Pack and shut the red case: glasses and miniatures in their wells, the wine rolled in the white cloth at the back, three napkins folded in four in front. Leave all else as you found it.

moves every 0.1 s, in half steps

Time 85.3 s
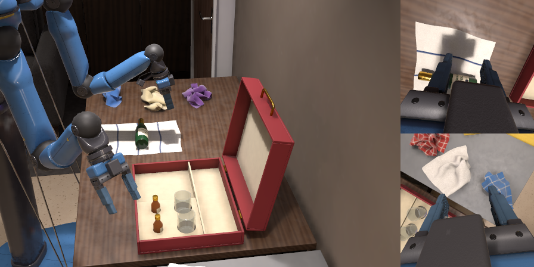C532 R459715508543581460432500427070e389720573 L476749707524597500520495402050e391728707

hold
hold
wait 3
L497502499
hold
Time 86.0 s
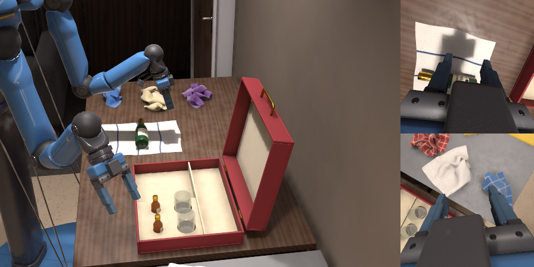C532 R459715508543581460432500427070e389720573 L476750707525597499520494402050e390728707

L500500500
hold
B500501501
B498506509
B494517523
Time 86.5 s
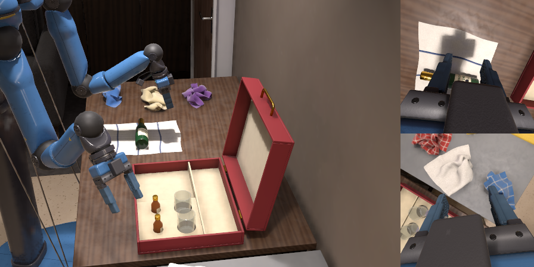C532 R461716511544581461433501425070e390720574 L475749710525597501522495403050e390728709

L498500505500500500500 B489528537
B486536548
L497502514 B484540555
B483541555
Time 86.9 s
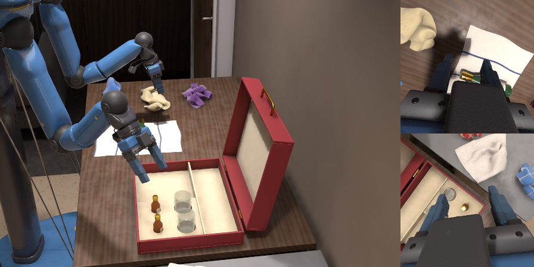C532 R477715548549581468445500416070e397720596 L461750747524597504537495407050e378728729

B485537550
B489529540
B493517526
B497506511
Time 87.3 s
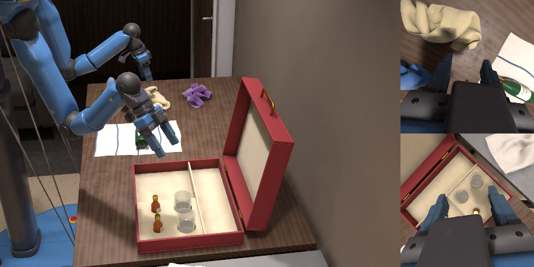C532 R484714574552581473454500411070e400720616 L447750770524597506546494411050e365728746

hold
hold
hold
hold
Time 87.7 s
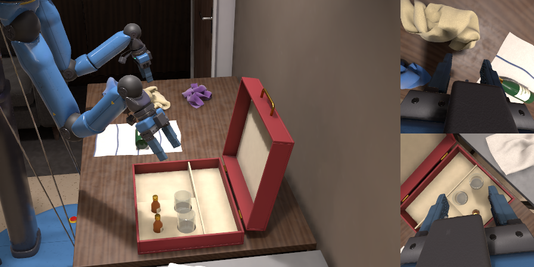C532 R485716572552581474454500411070e401720616 L448749768524597507546495411050e365728746

hold
hold
hold
hold
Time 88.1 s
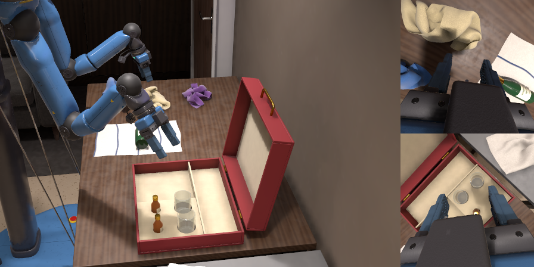C532 R485715573552581473454500411070e400720616 L448749769524597506546495411050e365728746

R501506514499492503500 L504502494501508502500
R499510535498484505495 L506506493501516502500
R498516555496476506500 L509508490503522501500
R498520567494468507500 L510510487503528503500
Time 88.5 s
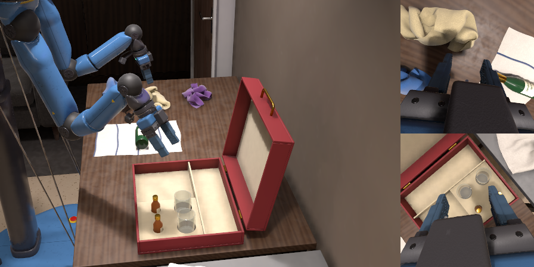C532 R485718582553582479468496405069e399722619 L449751767523597505534497406050e366728746

R499522569495466508500 L512510487503530503500
R498524567495466508495 L514510486503530503500
R498524567495466508500 L513510484503530503500
R498524567495466510496 L513510484501530504500
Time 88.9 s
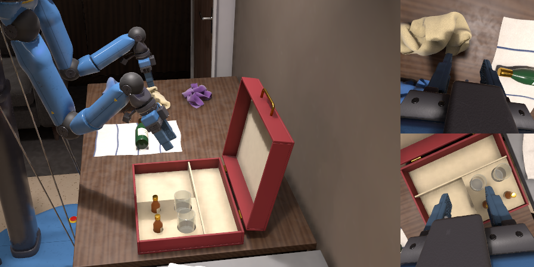C532 R484723595552585487490491401060e396724624 L452753764522598502514499401050e368728746

R499522569495466508500 L513510484501530504500
R497522570495466508497 L513510484503530503497
R496524568495466508500 L512510487503530503500
R496524568495466508497 L511510485503530503500
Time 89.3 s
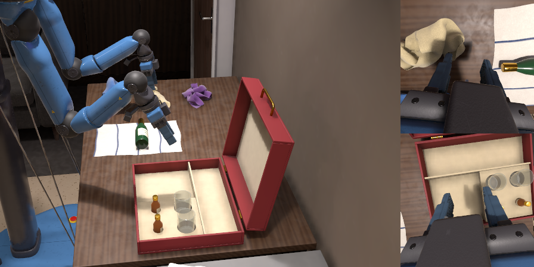C532 R484728610548588496517487402053e394725628 L455755761519598500491501400050e371727746

R496522568495466508500 L511510485503530503500
R496522568495468508497 L512510487503530503500
R496524568495468508500 L512510487501530504500
R496524566495466510500 L511510485502530506500
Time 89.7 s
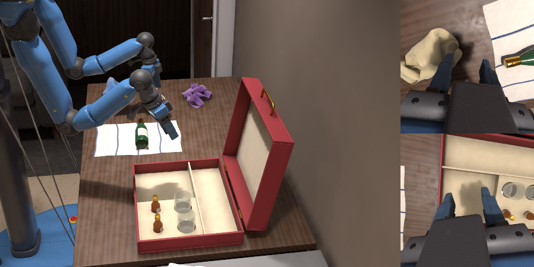C532 R483734627541591505545484412047e393725631 L458758757515599497465503406047e374726746

R495524564495466510500 L511510485504530505500
R496526562493466509500 L513510484503532503500
R497530559493466509500 L514510486503530503500
R496532557493468509497 L512510487503530503500
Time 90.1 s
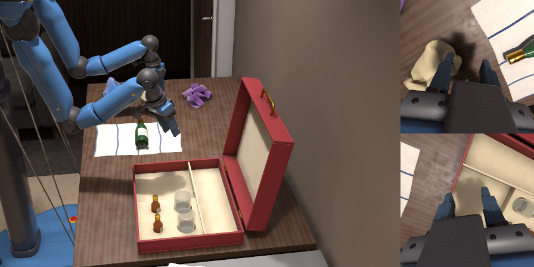C532 R482740641532594509567484427047e394725635 L461761754512599497444504417047e378725746

R496532555493468509497 L511510485501530504500
R496532555493468509497 L511510485501530504500
R496532555493468509500 L512510487503530503500
R497532553490466508500 L512510487503530503500
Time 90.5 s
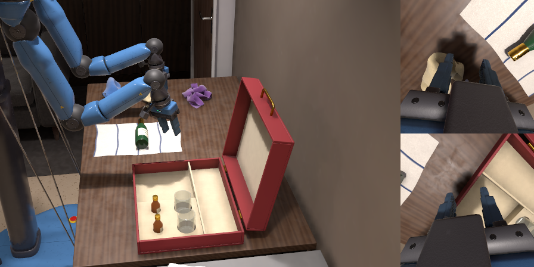C532 R481748653523597510584486447044e396724638 L463763751508600497426504433047e381724745

R497532553490466508500 L512510487503530503500
R495532553493468509500 L512510487503530503500
R495532553493468509500 L512510487501530504500
R497532553493468509500 L511510485501530504500
